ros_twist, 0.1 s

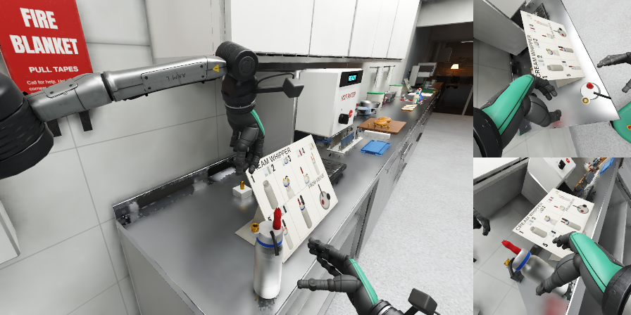R 502 -14 130, 17 98 -6, 98 -17 4, 96, tips 15 -13 123, 21 106 124, 4 106 126, -13 106 121, -28 103 103. L 538 143 323, -27 15 -95, -94 17 30, 30, tips 15 -24 124, 24 -70 125, 6 -69 125, -10 -40 66, -22 -39 60. Base. Camera 107 25 535, 88 28 -39, 29 -96 -1

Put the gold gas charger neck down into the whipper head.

right_twist: {linear: {x: 0.000, y: 0.000, z: 0.000}, angular: {x: 0.00, y: 0.00, z: 0.00}}
right_gripper: {position: 0.096}
right_thumb: {thumb_x: 0.000, thumb_y: 0.000, thumb_z: 0.000}
right_index: {index_x: 0.000, index_y: 0.000, index_z: 0.000}
right_middle: {middle_x: 0.000, middle_y: 0.000, middle_z: 0.000}
right_ring: {ring_x: 0.000, ring_y: 0.000, ring_z: 0.000}
right_little: {little_x: 0.000, little_y: 0.000, little_z: 0.000}
left_twist: {linear: {x: 0.000, y: 0.000, z: 0.000}, angular: {x: 0.00, y: 0.00, z: 0.00}}
left_gripper: {position: 0.031}
left_thumb: {thumb_x: 0.000, thumb_y: 0.000, thumb_z: 0.000}
left_index: {index_x: 0.000, index_y: 0.000, index_z: 0.000}
left_middle: {middle_x: 0.000, middle_y: 0.000, middle_z: 0.000}
left_ring: {ring_x: 0.000, ring_y: 0.000, ring_z: 0.000}
left_little: {little_x: 0.000, little_y: 0.000, little_z: 0.000}
cmd_vel: {linear: {x: -0.051, y: 0.172}, angular: {z: -0.42}}
